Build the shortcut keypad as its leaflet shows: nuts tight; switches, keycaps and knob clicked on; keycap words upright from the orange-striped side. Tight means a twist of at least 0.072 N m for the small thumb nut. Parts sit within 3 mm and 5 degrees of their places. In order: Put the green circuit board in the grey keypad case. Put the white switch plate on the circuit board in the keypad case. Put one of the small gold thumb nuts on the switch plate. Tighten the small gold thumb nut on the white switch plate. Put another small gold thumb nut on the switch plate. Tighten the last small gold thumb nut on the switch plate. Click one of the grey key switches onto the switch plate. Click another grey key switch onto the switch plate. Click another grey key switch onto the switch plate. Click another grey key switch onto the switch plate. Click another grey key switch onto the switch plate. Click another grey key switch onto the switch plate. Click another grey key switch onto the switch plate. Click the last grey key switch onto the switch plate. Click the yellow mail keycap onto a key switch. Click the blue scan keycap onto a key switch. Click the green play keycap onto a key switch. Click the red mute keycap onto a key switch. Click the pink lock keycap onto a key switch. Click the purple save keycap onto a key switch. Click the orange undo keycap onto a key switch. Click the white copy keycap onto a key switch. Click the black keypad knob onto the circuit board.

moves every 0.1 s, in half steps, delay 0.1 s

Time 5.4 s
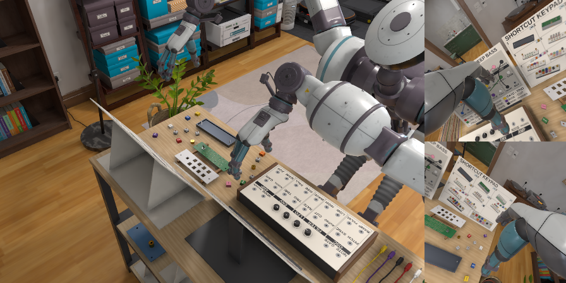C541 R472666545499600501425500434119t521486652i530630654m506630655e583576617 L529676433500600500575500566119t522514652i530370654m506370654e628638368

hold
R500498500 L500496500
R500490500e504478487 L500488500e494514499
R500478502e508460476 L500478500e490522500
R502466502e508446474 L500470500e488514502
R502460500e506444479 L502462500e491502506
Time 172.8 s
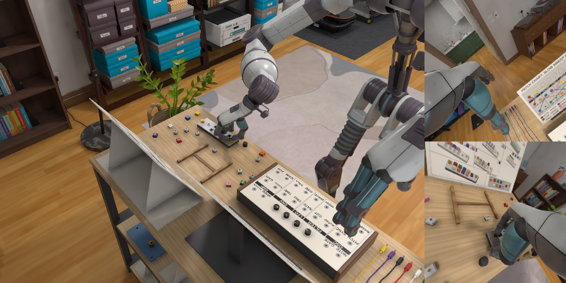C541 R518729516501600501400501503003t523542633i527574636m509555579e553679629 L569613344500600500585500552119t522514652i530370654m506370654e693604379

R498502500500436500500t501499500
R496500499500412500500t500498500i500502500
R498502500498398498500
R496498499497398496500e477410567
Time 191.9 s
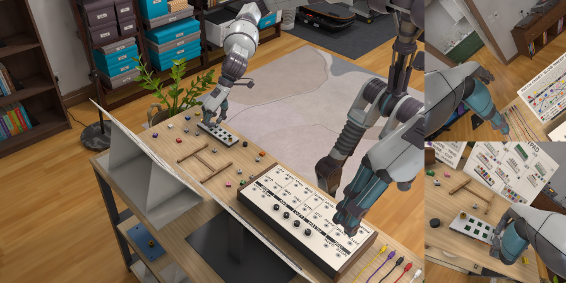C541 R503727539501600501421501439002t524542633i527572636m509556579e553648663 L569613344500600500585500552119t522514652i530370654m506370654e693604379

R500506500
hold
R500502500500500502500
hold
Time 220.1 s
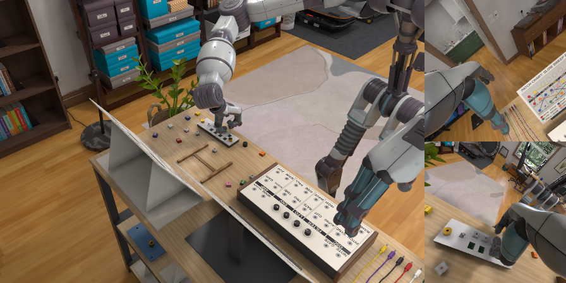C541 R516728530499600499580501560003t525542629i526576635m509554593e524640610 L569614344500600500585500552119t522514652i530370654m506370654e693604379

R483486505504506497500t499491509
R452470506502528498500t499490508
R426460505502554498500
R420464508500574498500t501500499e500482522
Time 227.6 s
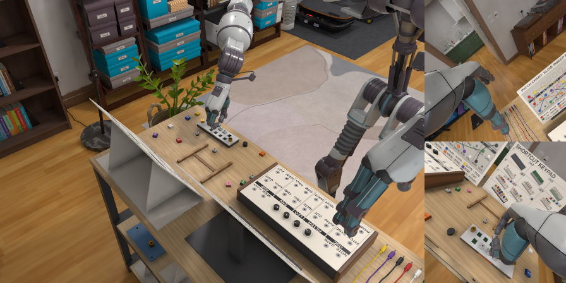C541 R507718527501600500434501425002t524542633i527573635m509556578e541634656 L569613344500600500585500552119t522514652i530370654m506370654e693604379

R541514489500536502500
R539518489500530502500
R531526492500520500500
R521532494
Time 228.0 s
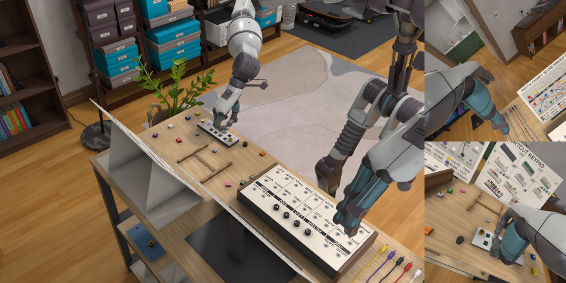C541 R514721525500600500421500439002t524542633i527573635m509556578e541639653 L569613344500600500585500552119t522514652i530370654m506370654e693604379

R510530498502504500500
R504522497
R500512500
hold
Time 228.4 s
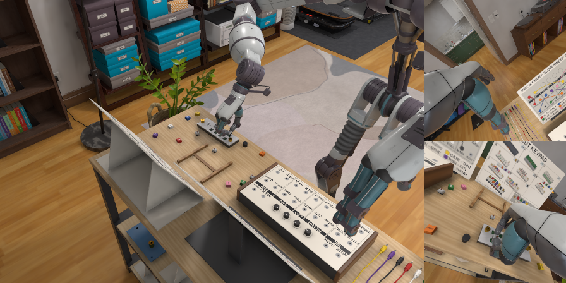C541 R516726524501600501419501441002t524542633i527573635m509556578e542643651 L569613344500600500585500552119t522514652i530370654m506370654e693604379

hold
hold
hold
R500506500500498500500
R502512500
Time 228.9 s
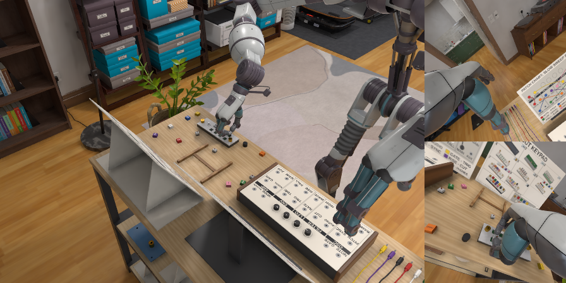C541 R516727524500600501419501441002t524542633i527573635m509556578e542643651 L569613344500600500585500552119t522514652i530370654m506370654e693604379

R502514500
R500510500
R500506500
Rt502505498
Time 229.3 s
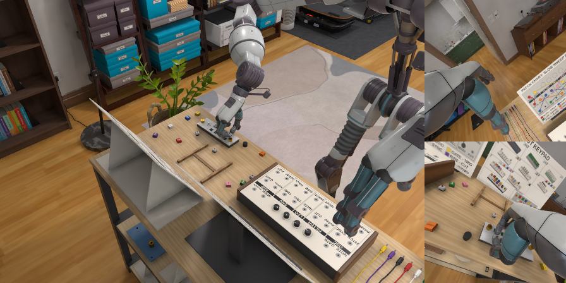C541 R516729524500600501420501440002t524542633i527573635m509556578e542644651 L569613344500600500585500552119t522514652i530370654m506370654e693604379

hold
hold
Rt500503499i500497499
Rt499500500i500500501
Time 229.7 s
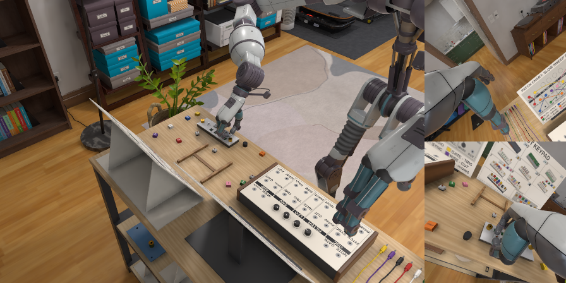C541 R516729524500600501420501440002t524542633i527573635m509556578e542644651 L569613344500600500585500552119t522514652i530370654m506370654e693604379

Rt500499500i500501500
hold
Rt500498500i500503499m500500502
Rt500499500m500499507
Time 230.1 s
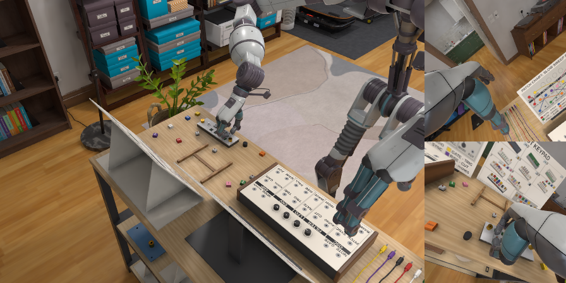C541 R516729524500600501420501440004t524541633i527574635m509556579e542644651 L569613344500600500585500552119t522514652i530370654m506370654e693604379

R498494500m500498509
R498482502m500498509
R497474509m499500507
R499476514500502500500m499500505
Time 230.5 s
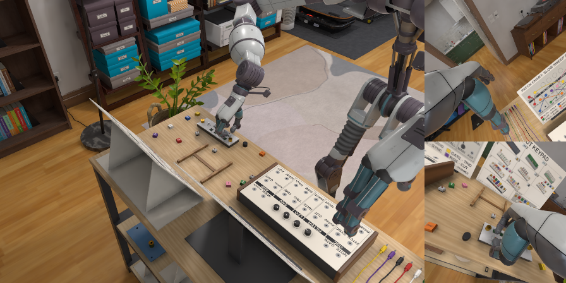C541 R516726525500600501420501440004t524541633i527576635m509554589e542643652 L569613344500600500585500552119t522514652i530370654m506370654e693604379

R498484513
Rm500500502
hold
hold
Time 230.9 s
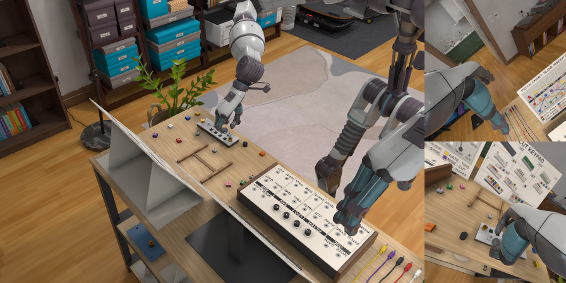C541 R516724527500600501419501441004t524541633i527576635m508554592e543641654 L569613344500600500585500552119t522514652i530370654m506370654e693604379

R495502493
R489502484
R486504476e488504478
R488506476
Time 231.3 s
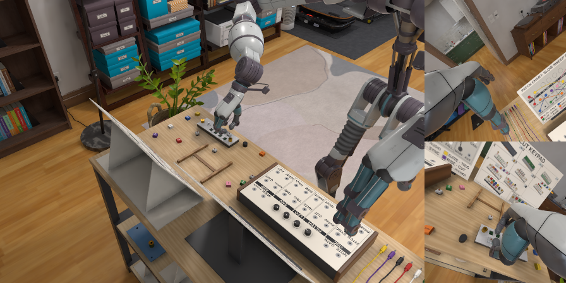C541 R514725524500600501419501441004t524541633i527576635m508554593e541642651 L569613344500600500585500552119t522514652i530370654m506370654e693604379

R491514483
R497524494
R500524500
R500518502
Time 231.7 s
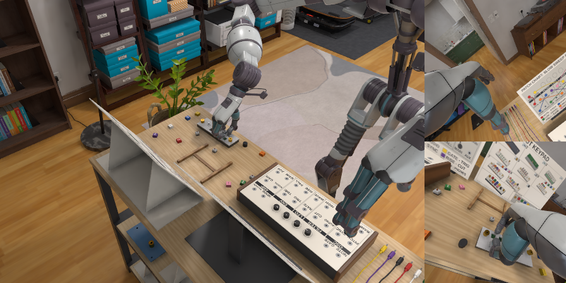C541 R513727522501600501419501441004t524541632i527576635m508554593e540644649 L569613344500600500585500552119t522514652i530370654m506370654e693604379

R500524502500502500500
R498528500t500499502
R498526500t501498504
hold
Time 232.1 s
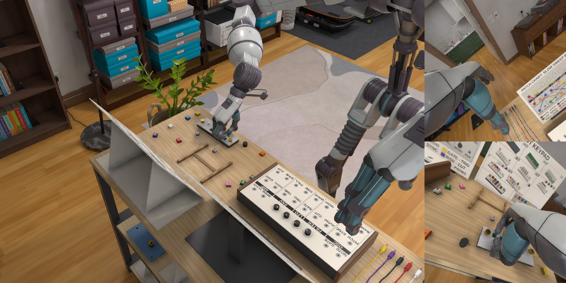C541 R513728522501600501419501442003t523542630i527576635m508554593e541645648 L569613344500600500585500552119t522514652i530370654m506370654e694604379

Rt502497506
hold
R496522501t502494507i499502500
R492506503t502493507
R483486505500496502500t503492508
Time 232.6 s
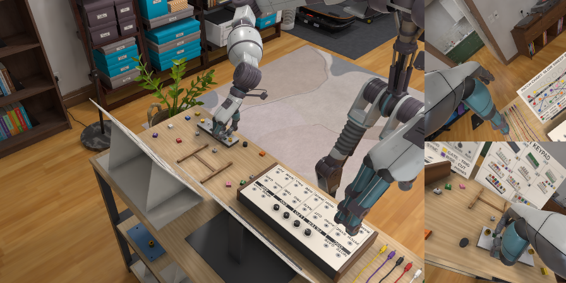C541 R513728522501600501419501442003t523542630i527576635m508554593e541645648 L569613344500600500585500552119t522514652i530370654m506370654e693604379

R463470511500474502500t502492507
R446458516498450502500
R444462518498440500500t499501498e492432526
R456476514498440500500t499504495
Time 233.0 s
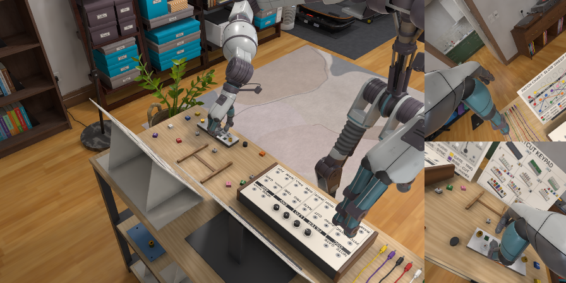C541 R505722524500600501434501425012t526534638i526578635m508554593e540635653 L569613344500600500585500552119t522514652i530370654m506370654e693604379

R461488511498442500500
R463494509498446498500t499502497e484460493
R463498509500450498500t499501499e481468485
R465500508500452498500
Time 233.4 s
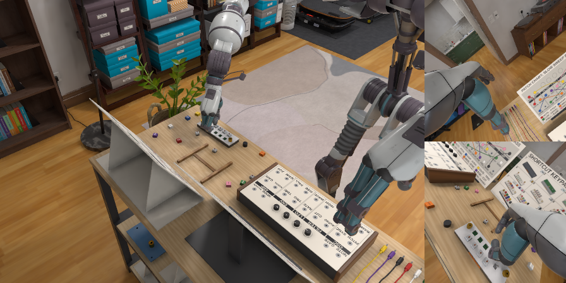C541 R498720526500600501468501405008t525538633i526578635m508554593e537627652 L569613344500600500585500552119t522514652i530370654m506370654e694604379

R467504510500450498500
R463504509500448500500e489520473
R463508509500448500500e494542468
R459516511500446498500e492552457
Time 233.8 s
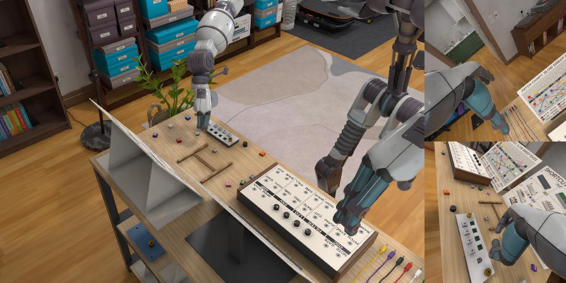C541 R491720528499600501503501400007t524538633i526578635m508554593e535631647 L569613344500600500585500552119t522514652i530370654m506370654e693604379

R453522512500444498500e484544444
R457524510500456500500
R465524508502476500500
R477514506502492500500
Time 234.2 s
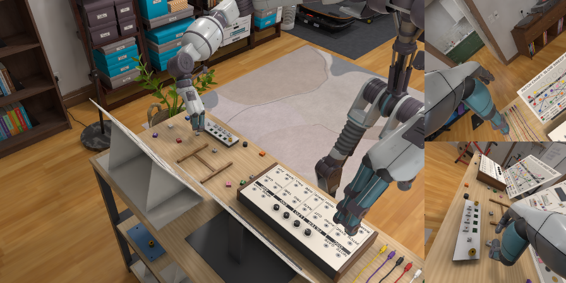C541 R483724530500600499534499406008t524538633i526578635m508554593e532637639 L569613344500600500585500552119t522514652i530370654m506370654e693604379

R491506504502498500500
hold
hold
hold
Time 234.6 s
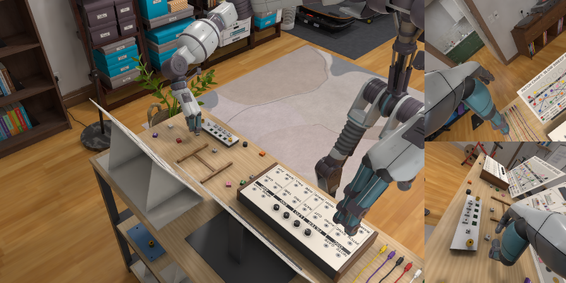C541 R480725531500600500538500407008t524538633i526578635m508554593e532638636 L569613344500600500585500552119t522514652i530370654m506370654e693604379

hold
hold
R510510500
R518520499
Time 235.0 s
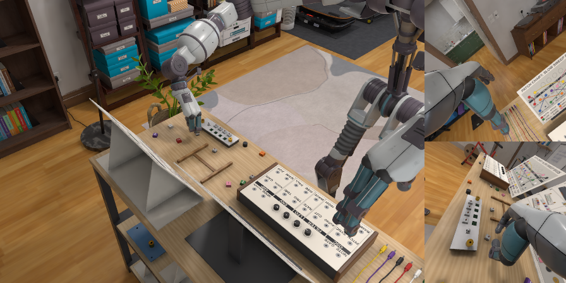C541 R480726530500600500538500407008t524538633i526578635m508554593e532638636 L569613344500600500585500552119t522514652i530370654m506370654e693604379

R520530498
R514530498
R506526499
R502518500
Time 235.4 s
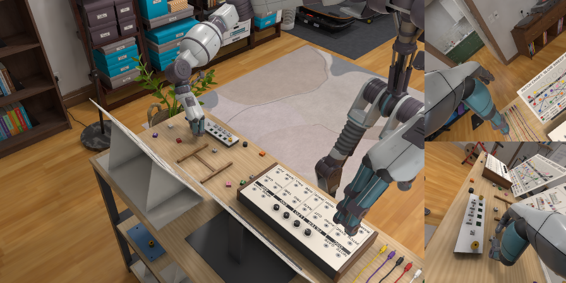C541 R484731530500600500538500407008t524538633i526578635m508554593e532641636 L569613344500600500585500552119t522514652i530370654m506370654e693604379

hold
hold
hold
Rt500501500i500499500
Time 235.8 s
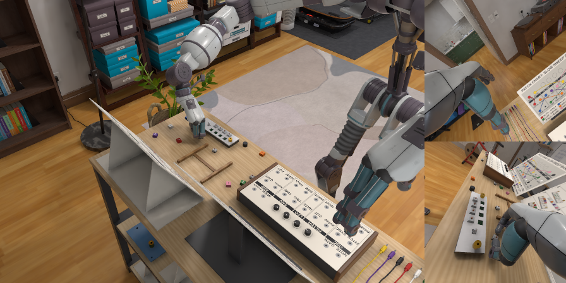C541 R484733530500600500538500407008t524538633i526578635m508554593e533642636 L569613344500600500585500552119t522514652i530370654m506370654e693604379

Rt500504500i500496500
hold
Rt500504500i500495500
Rt500503500i500495500
Rt500503500
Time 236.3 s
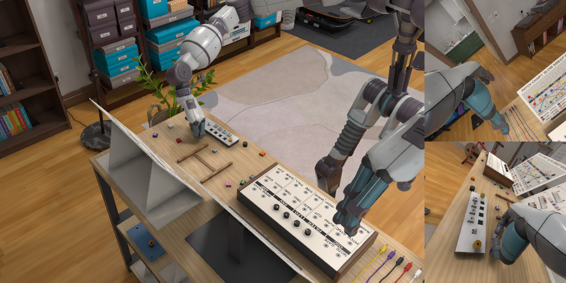C541 R484733530500600500538500407001t524542633i527573635m508554593e533642636 L569613344500600500585500552119t522514652i530370654m506370654e693604379

Rt500499500i500499500
Rt501501498i501498498m500500498
Rt501504497i501496497m500499496
hold
